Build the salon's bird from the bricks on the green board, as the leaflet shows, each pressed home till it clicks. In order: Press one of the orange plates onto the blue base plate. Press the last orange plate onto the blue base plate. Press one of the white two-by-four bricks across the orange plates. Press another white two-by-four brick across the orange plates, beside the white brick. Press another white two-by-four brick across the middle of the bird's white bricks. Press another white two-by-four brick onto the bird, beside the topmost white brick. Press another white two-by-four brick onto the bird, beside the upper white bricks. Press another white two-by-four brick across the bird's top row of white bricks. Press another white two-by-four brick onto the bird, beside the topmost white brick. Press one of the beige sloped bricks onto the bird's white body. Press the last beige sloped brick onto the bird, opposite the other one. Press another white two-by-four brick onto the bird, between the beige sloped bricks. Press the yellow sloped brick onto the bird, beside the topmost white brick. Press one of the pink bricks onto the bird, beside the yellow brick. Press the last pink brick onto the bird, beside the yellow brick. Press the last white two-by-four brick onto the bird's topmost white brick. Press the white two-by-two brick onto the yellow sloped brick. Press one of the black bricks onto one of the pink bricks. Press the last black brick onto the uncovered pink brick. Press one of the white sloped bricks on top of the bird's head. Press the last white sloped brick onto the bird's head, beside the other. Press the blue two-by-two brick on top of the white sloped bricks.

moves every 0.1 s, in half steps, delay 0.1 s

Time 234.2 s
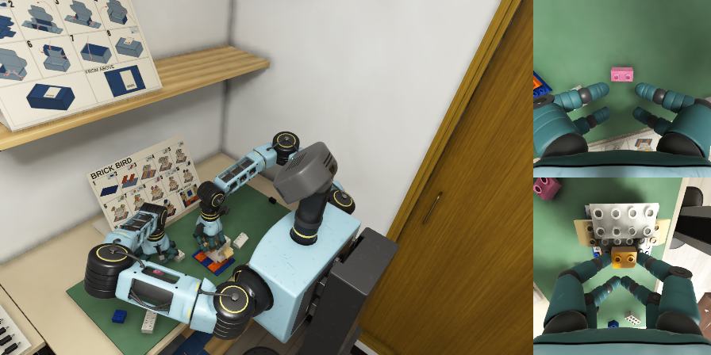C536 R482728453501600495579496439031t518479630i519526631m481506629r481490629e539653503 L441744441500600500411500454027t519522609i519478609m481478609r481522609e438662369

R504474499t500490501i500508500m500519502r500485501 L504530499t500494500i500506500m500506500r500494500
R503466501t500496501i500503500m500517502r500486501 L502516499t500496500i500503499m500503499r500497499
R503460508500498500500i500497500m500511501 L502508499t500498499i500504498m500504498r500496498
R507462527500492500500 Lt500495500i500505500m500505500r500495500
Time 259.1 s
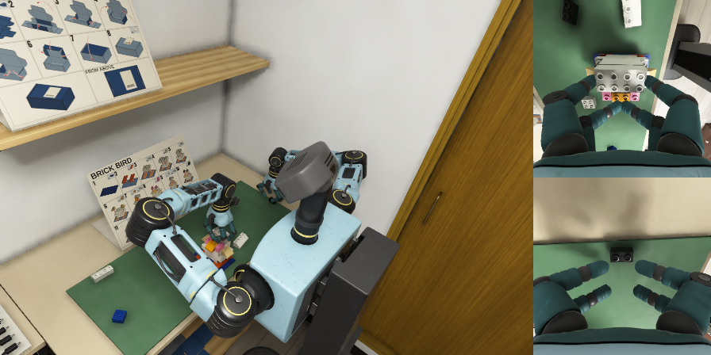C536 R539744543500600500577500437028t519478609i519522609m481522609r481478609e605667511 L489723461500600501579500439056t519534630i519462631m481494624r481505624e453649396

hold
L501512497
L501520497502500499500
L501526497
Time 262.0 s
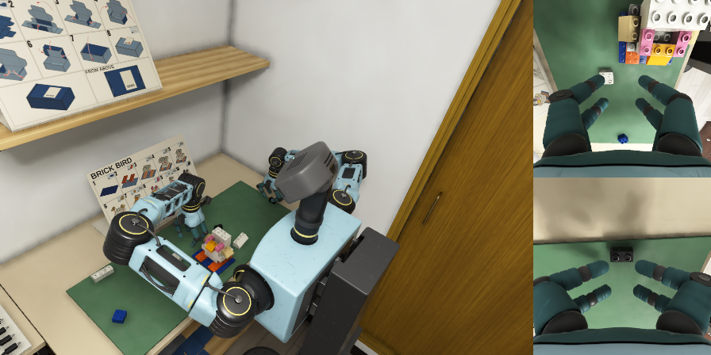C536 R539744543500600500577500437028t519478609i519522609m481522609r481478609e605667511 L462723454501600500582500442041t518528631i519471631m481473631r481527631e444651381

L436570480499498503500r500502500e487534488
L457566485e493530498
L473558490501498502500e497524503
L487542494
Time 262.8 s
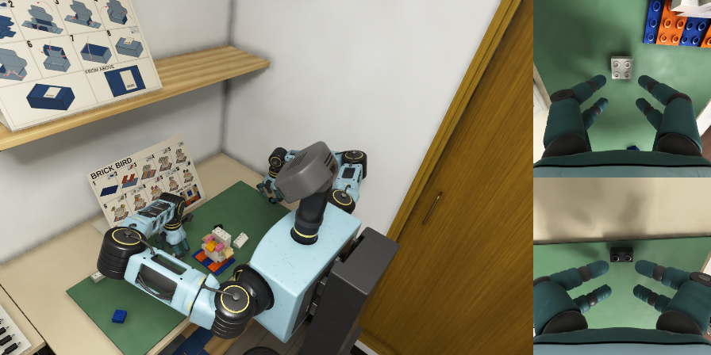C536 R539744543500600500577500437028t519478609i519522609m481522609r481478609e605667511 L452739451500600500582500443041t518529631i519471631m481472631r481529631e442658379

hold
L501508497
L501518497
L499528498500498500500
L499534498
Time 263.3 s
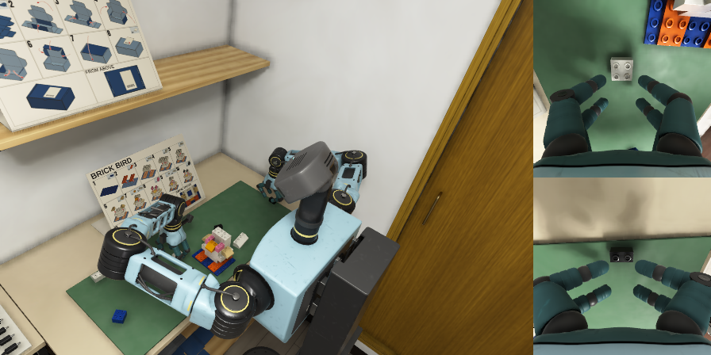C536 R539744543500600500577500437028t519478609i519522609m481522609r481478609e605667511 L452741451500600500582500443041t518529631i519471631m481472631r481529631e442660380

L499530498
L501524497t500495500i500505500m500505500r500495500
L501514497
Lt500495500i500506500m500505500r500495500
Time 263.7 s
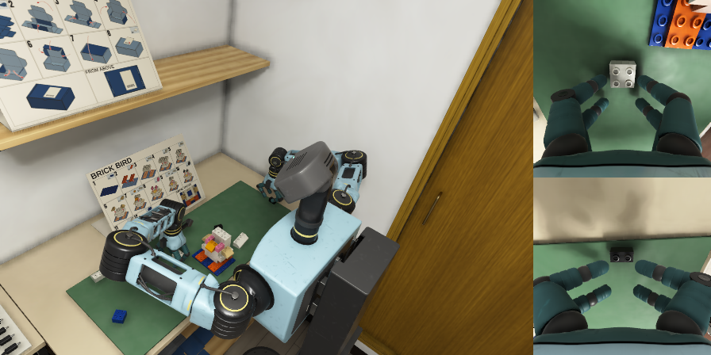C536 R539744543500600500577500437028t519478609i519522609m481522609r481478609e605667511 L452746451500600500583500444034t518525631i519475631m481475631r481526631e442662381

L501502497t500495500i500506500m500505500r500495500
Lt500495500i500506500m500505500r500495500
Lt500499500i500501500m500505500r500495500
Lm500505500r500495500
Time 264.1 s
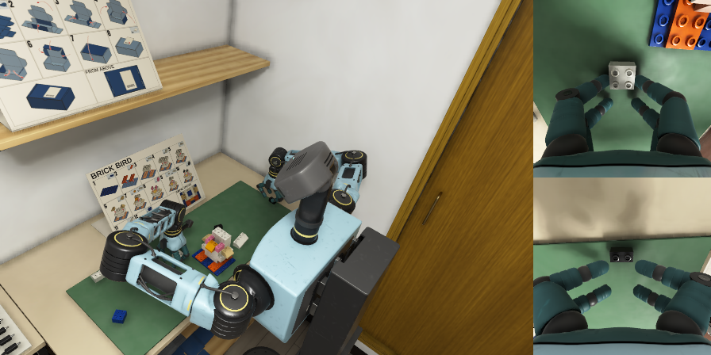C536 R539744543500600500577500437028t519478609i519522609m481522609r481478609e605667511 L452746451500600500583500444028t518522632i519477632m481480631r481520631e442663381

Lt500501499m500505500r500495500
Lm500505500r500495500
Lm500505500r500495500
Lm500505500r500495500
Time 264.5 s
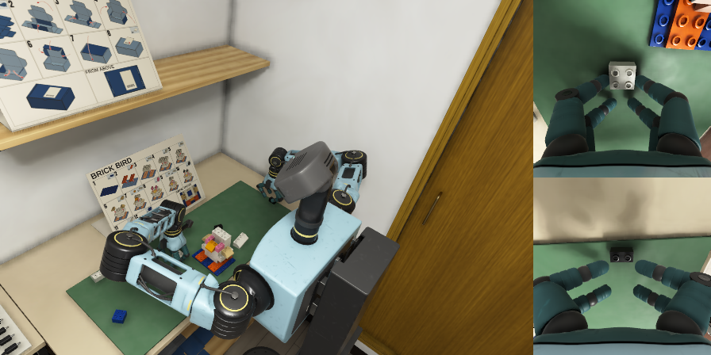C536 R539744543500600500577500437028t519478609i519522609m481522609r481478609e605667511 L452747451500600500583500444030t518523631i519477632m481486631r481514631e442663381

Li500503499m500501500r500499500
L499498498t500490497i500518494m500513494r500486494
L499490498t500480493i500531486m500526485r500474485
L501478497t500474489i500538479m500532478r500468478
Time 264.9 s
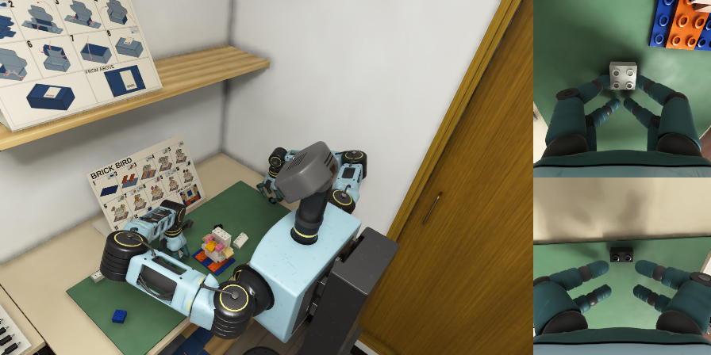C536 R539744543500600500577500437028t519478609i519522609m481522609r481478609e605667511 L452746451500600500583500444026t519522630i519480631m481494628r481505628e442662381

L503454497t500475489m500527481r500474481
L509434497t500474489i500538478m500527481r500473481e502462493
L527418499500502500500t500475489
L549410500500504500500
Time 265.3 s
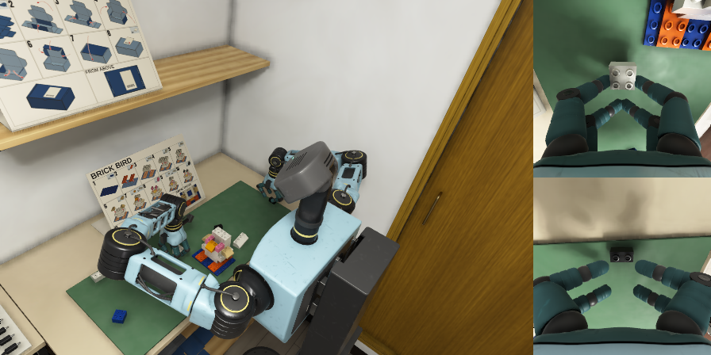C536 R539744543500600500577500437028t519478609i519522609m481522609r481478609e605667511 L454736451500600500583500444025t518521630i519480631m481495628r481505628e442657379

L573412504500504500500
L591420505500506500500
L597436505
L594452503499506498500
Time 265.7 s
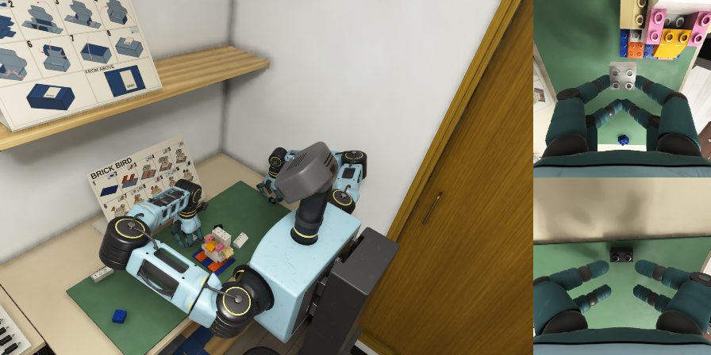C536 R539744543500600500577500437028t519478609i519522609m481522609r481478609e605667511 L468722452499600500581501441025t518521630i519480631m481495628r481505628e444650381

L582466503e521478531
L566476502499504498500e520482527
L547486501
L531492498
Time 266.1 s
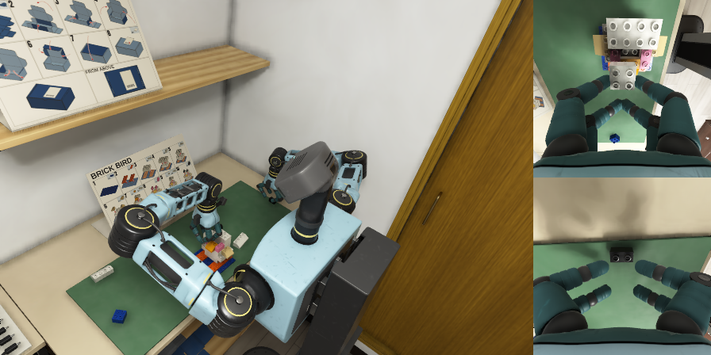C536 R539744543500600500577500437028t519478609i519522609m481522609r481478609e605667511 L481717453500600500579500439025t519521630i519480631m481495628r481505628e448646386

L516496499
hold
hold
hold
L501504497502500499500
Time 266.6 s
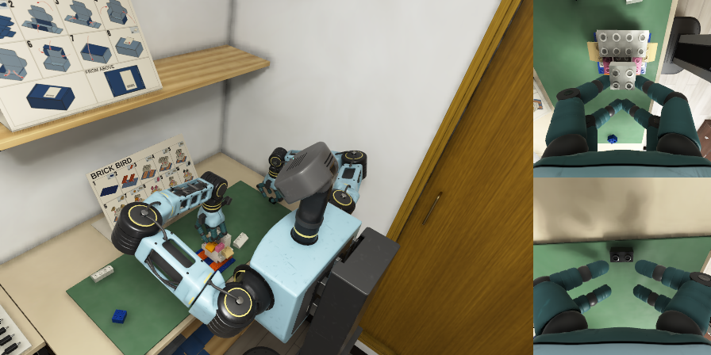C536 R539744543500600500577500437028t519478609i519522609m481522609r481478609e605667511 L483717453500600500579500439025t518521630i519480631m481495628r481505628e448646387

L501508497
L501516497503498501500
L501520497
L502520499
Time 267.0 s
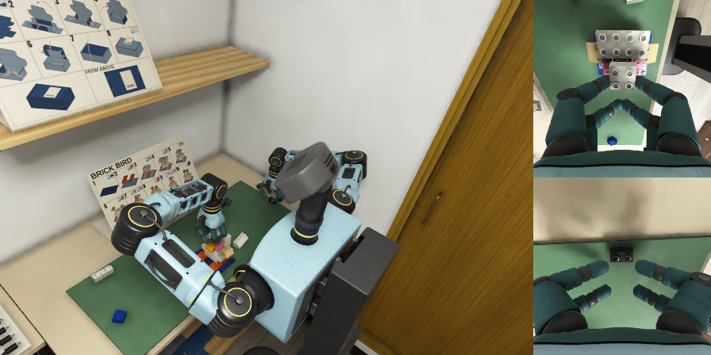C536 R539744543500600500577500437028t519478609i519522609m481522609r481478609e605667511 L483719454500600501580501440025t518521630i519480631m481495628r481505628e448647387

L503518501
L503514501
L502512499
L501510497
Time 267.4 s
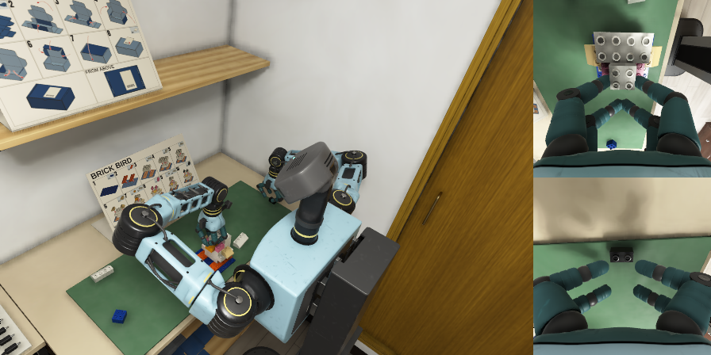C536 R539744543500600500577500437028t519478609i519522609m481522609r481478609e605667511 L483722454500600501580501440025t518521630i519480631m481495628r481505628e448648388

L501508497
L499510498
L499510498
L499512498
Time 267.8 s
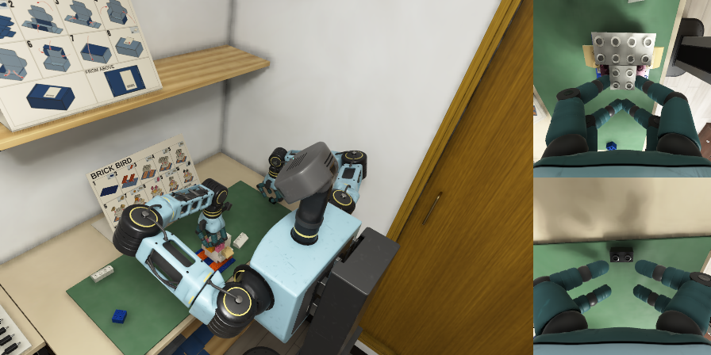C536 R539744543500600500577500437028t519478609i519522609m481522609r481478609e605667511 L483724454500600501580501440025t518521630i519480631m481495628r481505628e448649388

L499512496
L499510498
L501510497
hold
hold
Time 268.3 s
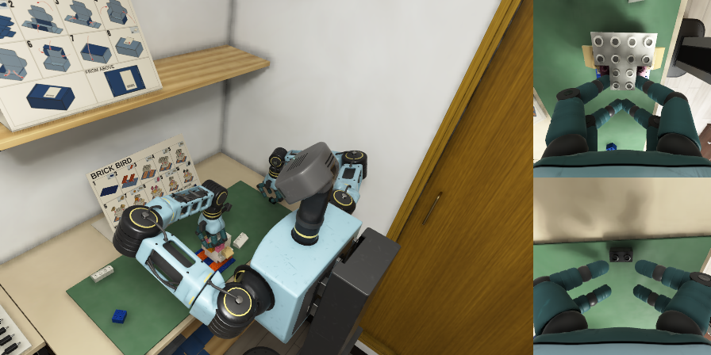C536 R539744543500600500577500437028t519478609i519522609m481522609r481478609e605667511 L483725454500600502580502440024t518521630i519480631m481495628r481505628e448650388

L499506498
L499502498
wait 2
R499506498 L501500496t500481493i500530486m500521487r500479487
R497514497 L501498496t500493498i500511496m500508496r500492496
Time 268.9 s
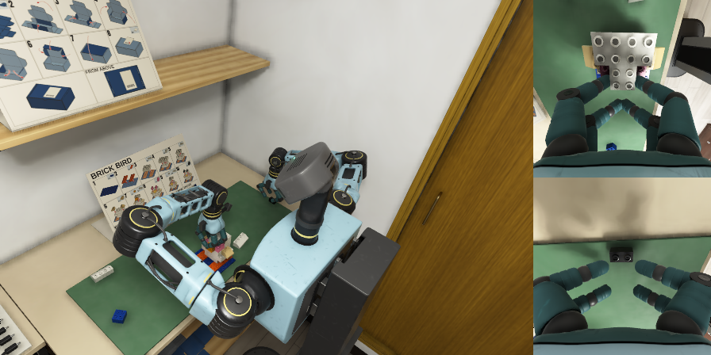C536 R539745543500600500577500437028t519478609i519522609m481522609r481478609e605667511 L483725454500600502580501440025t518521630i519480631m481495628r481505628e448650388

R497518497 Lt500501500i500499500m500499500r500501500
R499516496t500506500i500494500m500494500r500506500 L499494498t500503500i500497500m500497500r500503500
R501512497t500504500i500497500m500497500r500503500 L499486498t500505500i500496500m500495500r500505500
Rt500502499i500496498m500496498r500504498 L501476497t500508501i500493500m500484502r500516502
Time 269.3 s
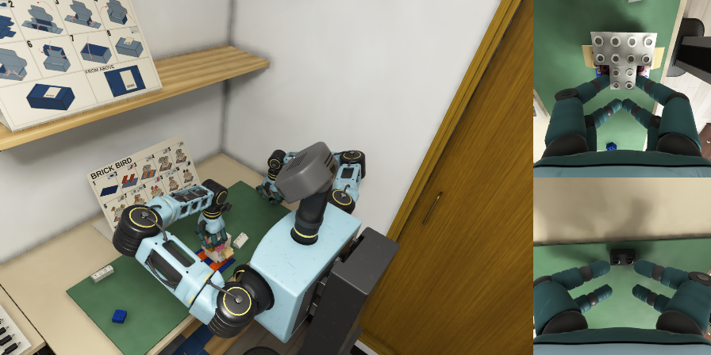C536 R539748543500600500577500437021t519482609i519519609m481519609r481481609e604668511 L483724454500600501580501440032t518525630i519477631m481492628r481508628e448649388

R501502497t500505500i500495500m500495500r500505500 L501468496t500507501i500496500m500483503r500517503
L496464495500502500500i500496500m500484502r500516502e502480493
Ri500496501m500496501r500504501 L485468494500508500500t500514500i500486500m500478501r500522501
Rt500500501i500500501 L474478492500516500500i500483500m500479500r500521500
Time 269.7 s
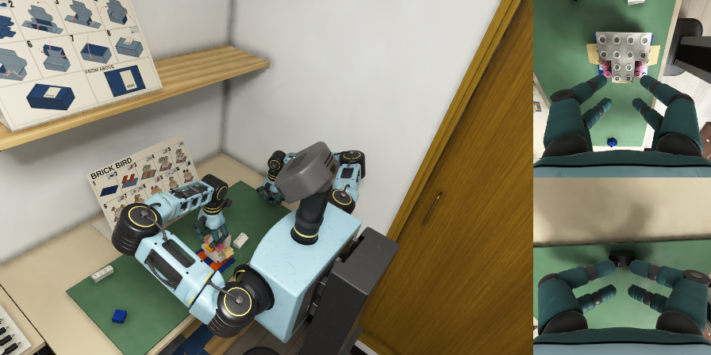C536 R539748543500600500577500437015t519485609i519516609m481514609r481486609e604667511 L483718454500600501579501439049t518534631i519469631m481472631r481528631e448646387

Rt500502499i500497498m500499499r500502499 L456488488500524500500t500510500m500484500r500516500
Rt500502498m500499498r500502498 L439498483500532500500
Rt500503498i500495497m500498498r500502498 L425506479500538500500
Rm500498499 L418512478500544500500
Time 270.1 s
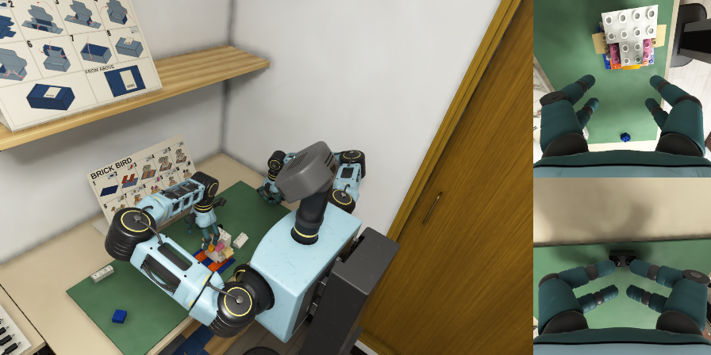C536 R539748543500600500577500437015t519485609i519516609m481513607r481488608e604667511 L473717452500600501567501426072t518544631i519456631m481457631r481544631e445648381

L416514478500546500500
R499498498 L414516479500546500500
R501490497 L414518479500544500500
R501480497 L416520476499544503500e488516470
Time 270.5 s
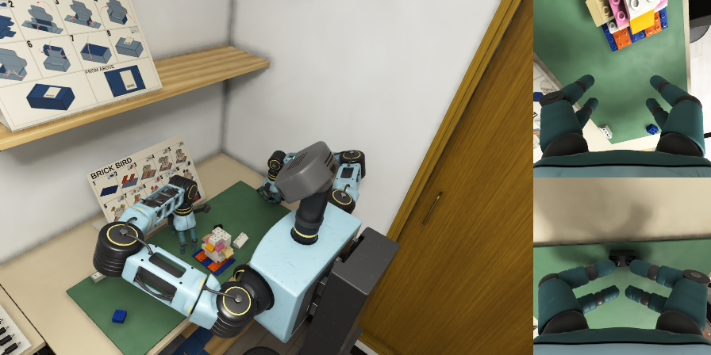C536 R539748543500600500577500437015t519485609i519516609m481511607r481488607e604667511 L458720448501600501544501410072t518544631i519456631m481456631r481544631e441652374

R498468494501498502500 L416522476499546503500e491512474
R494460487500494500500 L416522476501546502500
R483454470500486500500 L416522478500546500500
R471452453500476500500 L414522477501546502500
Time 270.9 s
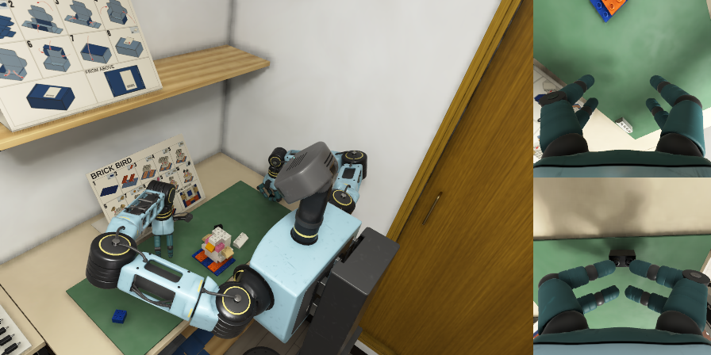C536 R538742541500600500579500439015t519485609i519516609m481511607r481488607e605667510 L443724445501600501517501402072t518544631i519456631m481456631r481544631e439655369

R461452437500466500500 L414524477501546502500
R453452425500460500500e481484507 L416526476501546502500
R451454420500456500500e475482509 L416526478501546502500
R450458416500456500500e468478511 L416526478499546503500
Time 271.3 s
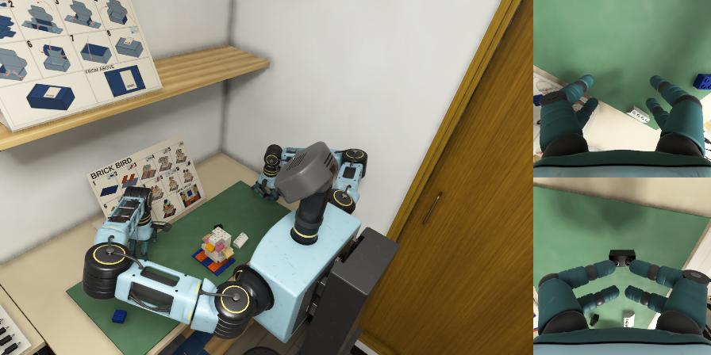C536 R530733529500600501591500459015t519485609i519516609m481511607r481488607e604665511 L428728441501600501489501401072t518544631i519456631m481456631r481544631e438659366

R450462416498456501500 L416526476499546503500
R448462417497456499500 L416524478501546502500
R448464418497456499500 L416526478501546502500
R448464418500454500500 L417526480501544502500
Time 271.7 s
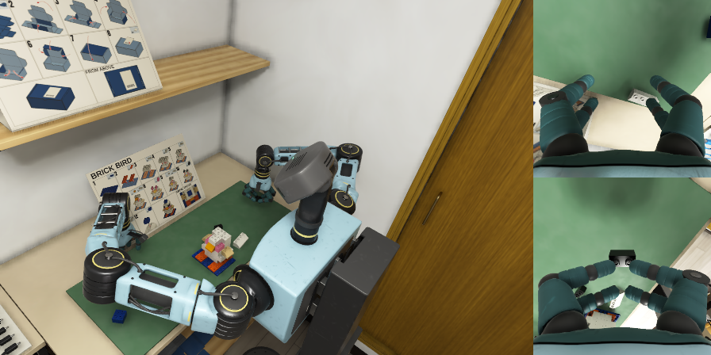C536 R521727515500600500599500484015t519485609i519516609m481511607r481488607e597661513 L413733438501600500462500407072t518544631i519456631m481456631r481544631e438663366

R450466416500454500500 L423524480501542502500
R450468416498454501500 L432522481501538502500
R450470416498456501500e434470506 L444518485501532502500
R450470418498456501500 L456514488501524502500
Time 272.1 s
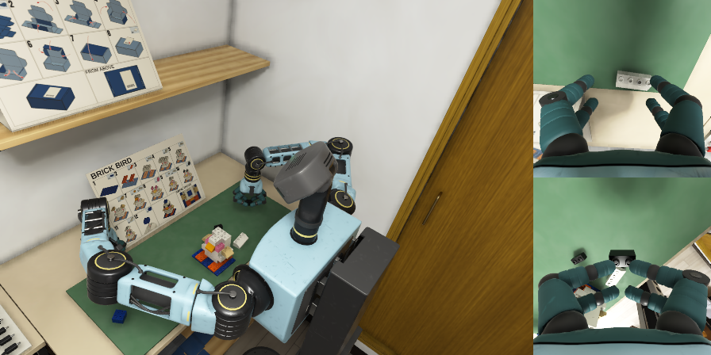C536 R512721501500600500599500512015t519485609i519516609m481511607r481488607e586657515 L400737434501600500441500419072t518544631i519456631m481456631r481544631e438667370

R450470418498456501500 L470508492501518502500
R450472418498456501500 L481504494
R450474418498456501500 L492502496501506502500
R450476418498456501500
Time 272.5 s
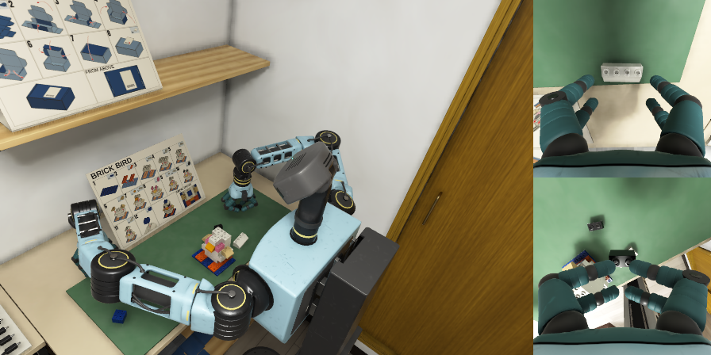C536 R502716486501600500592499538015t519485609i519516609m481511607r481488607e573653515 L395739434500600500435500424072t518544631i519456631m481456631r481544631e439669372

R448476418499454503500
R450478418499456503500
R451482420499456503500e421482474
R455486425500458500500
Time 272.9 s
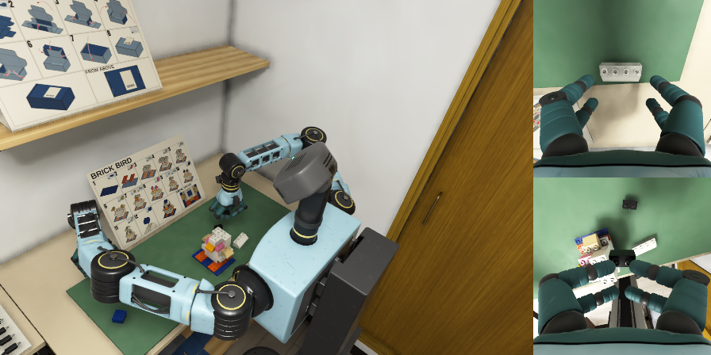C536 R493713472500600500578500562015t519485609i519516609m481511607r481488607e559650511 L395739434500600500435500424072t518544631i519456631m481456631r481544631e439669371

R460492433500464500500
R466496444500470500500
R474504456498476501500
R483512468499482503500
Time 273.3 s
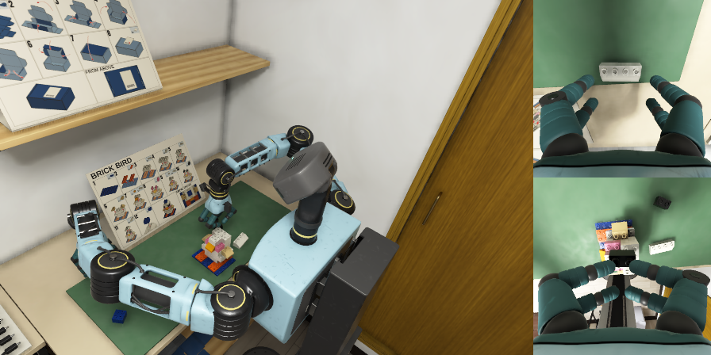C536 R486712462501600501564499577015t519485609i519516609m481511607r481488607e548648506 L395739433500600500435500424072t518544631i519456631m481456631r481544631e439669371

R492522482499490503500
R497530492
R501530497
R502524499
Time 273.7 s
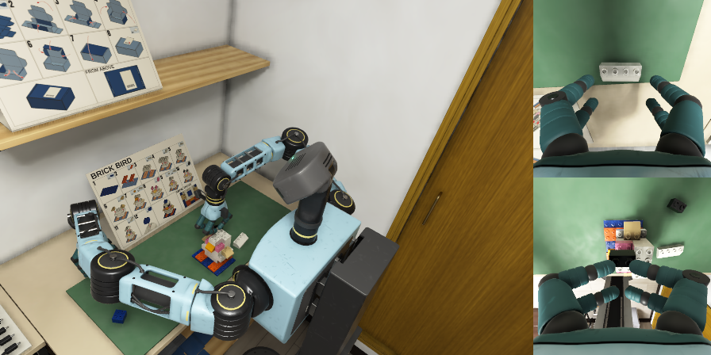C536 R485717459500600500561500579015t519485609i519516609m481511607r481488607e545650506 L395739433500600500435500424072t518544631i519456631m481456631r481544631e439669371

R502514499
hold
hold
hold
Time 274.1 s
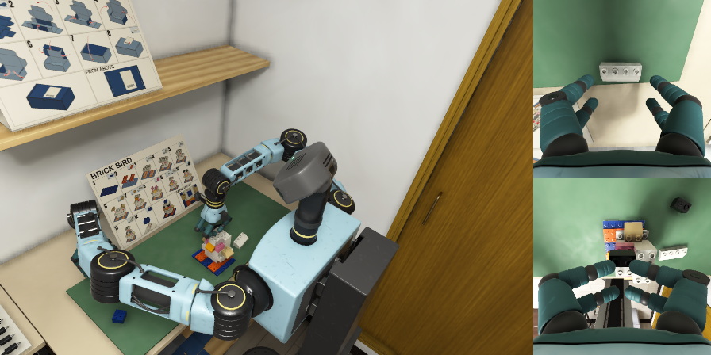C536 R485718459500600500561500579015t519485609i519516609m481511607r481488607e545651506 L395739433500600500435500424072t518544631i519456631m481456631r481544631e439669371

hold
hold
R504500501 L504498501
R505500502
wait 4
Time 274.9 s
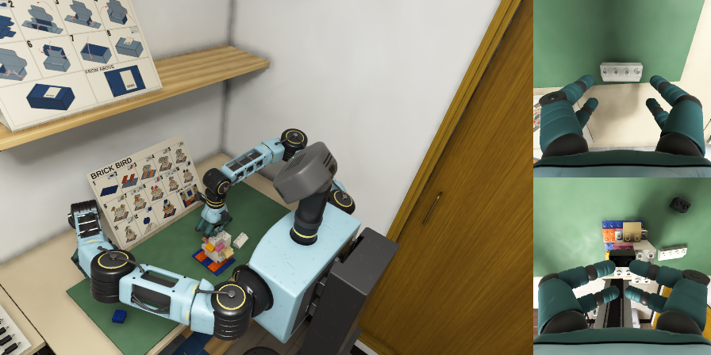C536 R485719460500600500561500579015t519485609i519516609m481511607r481488607e545651506 L395739434500600500435500424072t518544631i519456631m481456631r481544631e439669371

R501502497
R501506497501500497500
R501512497
R501518497
R506520498
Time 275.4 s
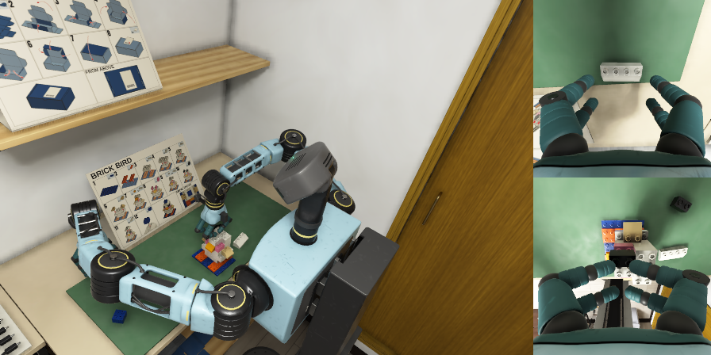C536 R485720459501600500561499579015t519485609i519516609m481511607r481488607e544652505 L395739434500600500435500424072t518544631i519456631m481456631r481544631e439669371

R509520501
R509514501
R506512500
R504508499
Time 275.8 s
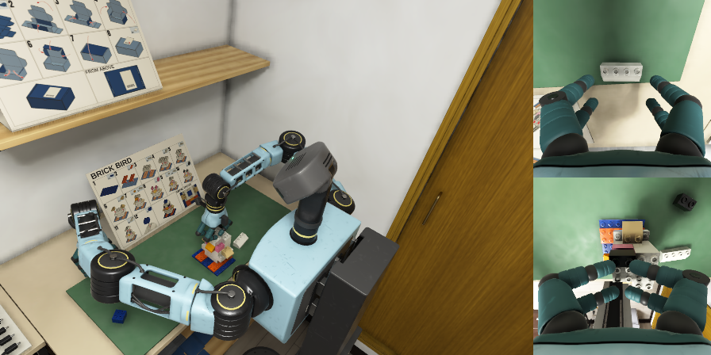C536 R486723459501600500561499579015t519485609i519516609m481511607r481488607e544653506 L395739434500600500435500424072t518544631i519456631m481456631r481544631e439669371

R502508499
R502510499
R503512501
R502512499
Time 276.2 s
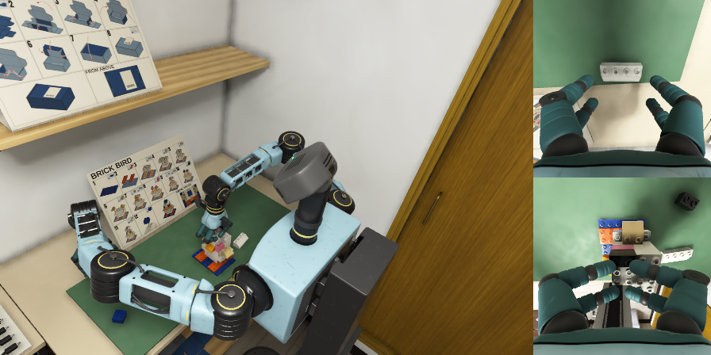C536 R486725459501600501561499579015t519485609i519516609m481511607r481488607e544654506 L395739434500600500435500424072t518544631i519456631m481456631r481544631e439669371

R502512499
R502510499
R502510499
hold
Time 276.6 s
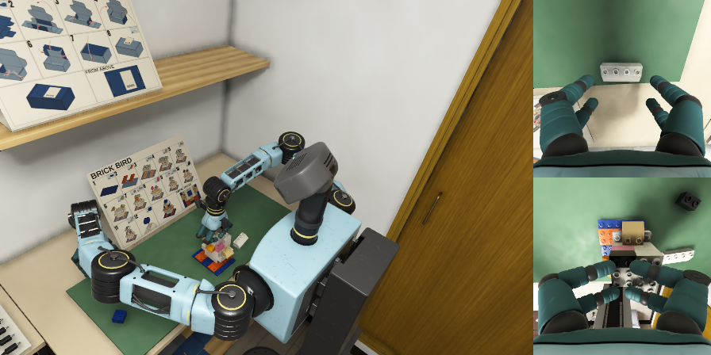C536 R486726459500600501561499579015t519486608i519516608m481511607r481489606e544654506 L395739434500600500435500424072t518544631i519456631m481456631r481544631e439669372

hold
R503506501
R503502501
R503500501
L503498501
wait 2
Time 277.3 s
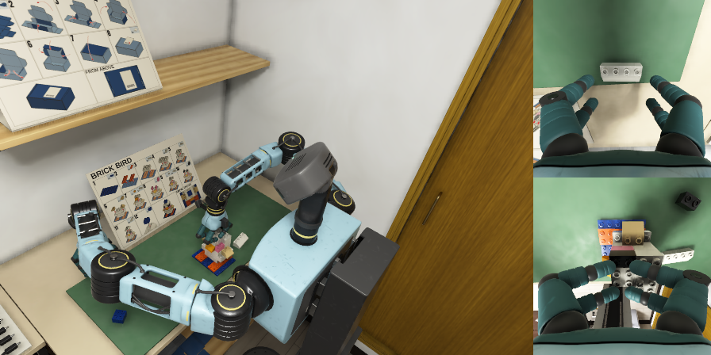C536 R486726459501600501561499579015t519485609i519516609m481511607r481489607e544654506 L395739434500600500435500424072t518544631i519456631m481456631r481544631e439669372

R502500499t500501500i500497499
Rt500500499i500500499
Rt500498500i500502500m500502500r500498500
R502498499t500495500i500505500m500505500r500495500
R502488499i500506500m500505500r500494500
R503478501t500501500i500500501m500501500r500499500
R505470515500506500500t500497500i500502500m500506501r500495501
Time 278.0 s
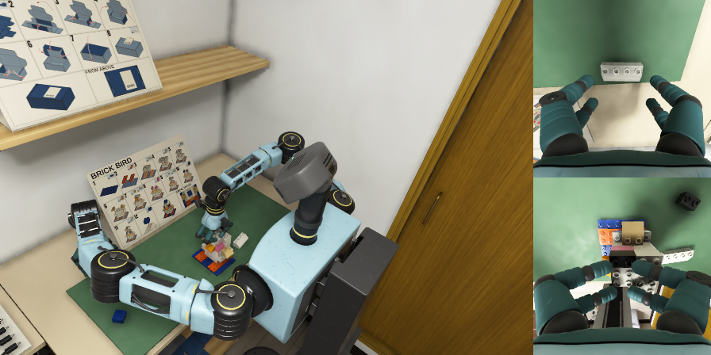C536 R486725459501600500561499579023t519481609i519520609m481515607r481484607e544654506 L395739434500600500435500424072t518544631i519456631m481456631r481544631e439669372

R505466534500512500500i500502500r500495501
R510468564500524500500m500506502r500494502e545486520
R510472590499532503500e557492525
R514482607501538502500e562496525
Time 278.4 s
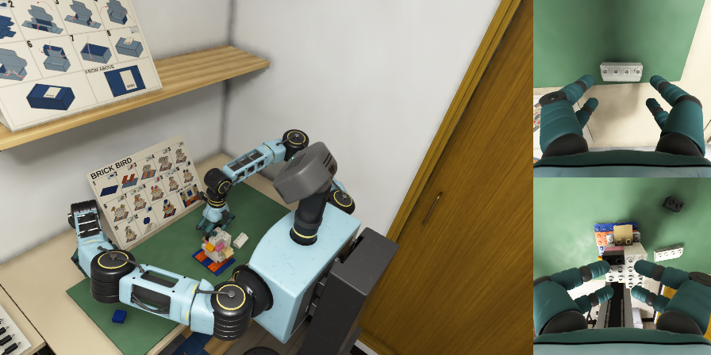C536 R487719467501600500568499573027t519478609i519522609m481520608r481480608e551652509 L395739434500600500435500424072t518544631i519456631m481456631r481544631e439669372

R515492609500540500500
R513504599502538499500
R510512583502532499500
R508524559502522499500
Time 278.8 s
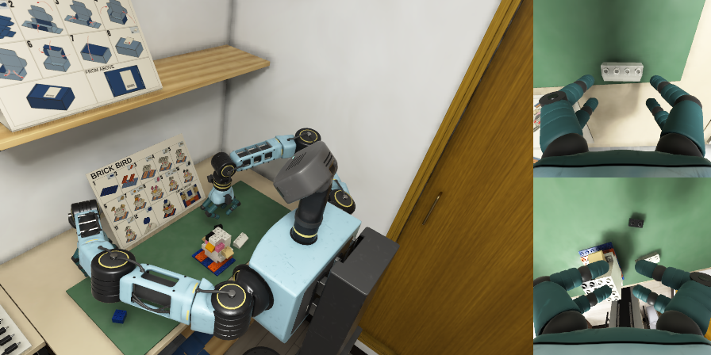C536 R489718485500600500583500556028t519478609i519522609m481521609r481479609e560653513 L395739434500600500435500424072t518544631i519456631m481456631r481544631e439669372

R506532536500512500500
R503538516501506502500
R502540506
R502542499
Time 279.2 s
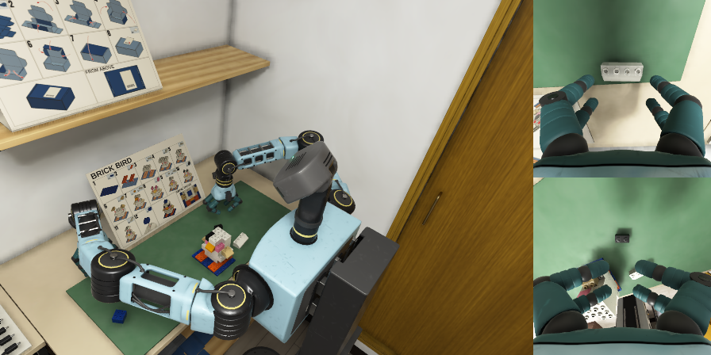C536 R489724492500600499587500549028t519478609i519522609m481521609r481478609e562656513 L395739434500600500435500424072t518544631i519456631m481456631r481544631e439669372

R501544497
R501544497
R502544499
R502542499
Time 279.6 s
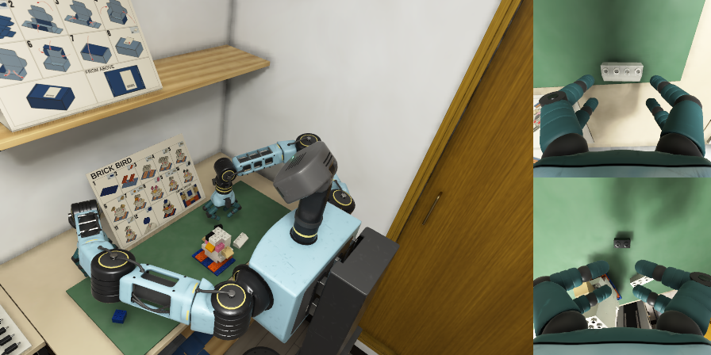C536 R489732492500600500587500549028t519478609i519522609m481521609r481478609e561659514 L395739434500600500435500424072t518544631i519456631m481456631r481544631e439669372

R502542499
R502542499
R502542499e489512498
R501536497
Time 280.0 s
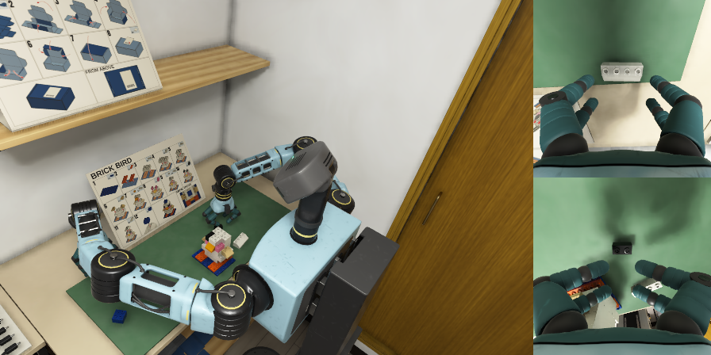C536 R489740492500600500587500549028t519478609i519522609m481521609r481478609e559662514 L395739434500600500435500424072t518544631i519456631m481456631r481544631e439669372

R503526497
R501514497
R502506499
hold
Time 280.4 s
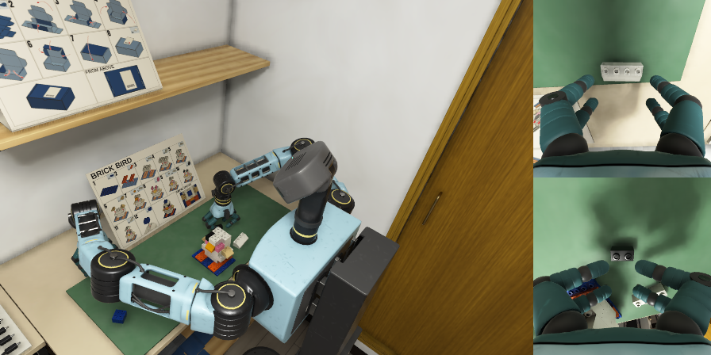C536 R489744492500600500587500549028t519478609i519522609m481521609r481478609e558663513 L395739434500600500435500424072t518544631i519456631m481456631r481544631e439669372

hold
hold
R502506499
R502514499
R504518499
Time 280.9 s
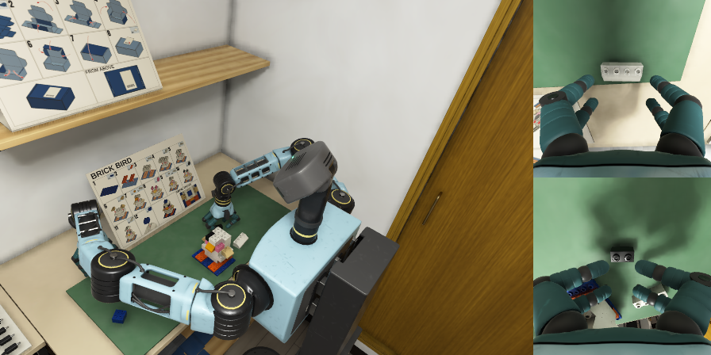C536 R489745492500600500587500549028t519478609i519522609m481521609r481478609e558664513 L395739434500600500435500424072t518544631i519456631m481456631r481544631e439669372

R502518499t500506500i500494500m500494500r500506500
R502512499500502500500t500504500i500497500m500498500r500502500
R502508499t500502499i500496498m500496498r500504498
Rt500505500i500495500m500495500r500505500
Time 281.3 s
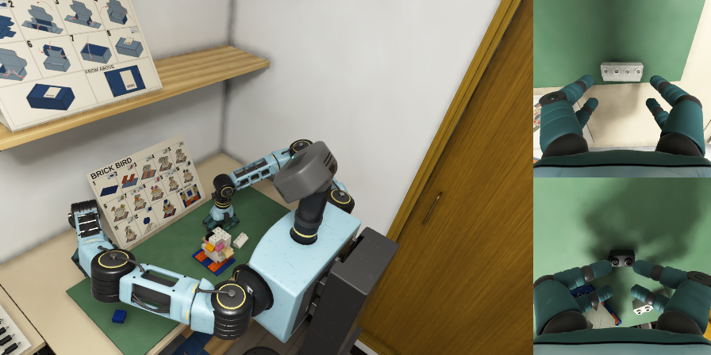C536 R489748492500600500588500548021t519482609i519519609m481519609r481481609e558665513 L395739434500600500435500424072t518544631i519456631m481456631r481544631e439669372

hold
Ri500496501m500496501r500504501
Rt501500500i500499500m500500501r500500501
Rt500501499i500497498m500499499r500501499
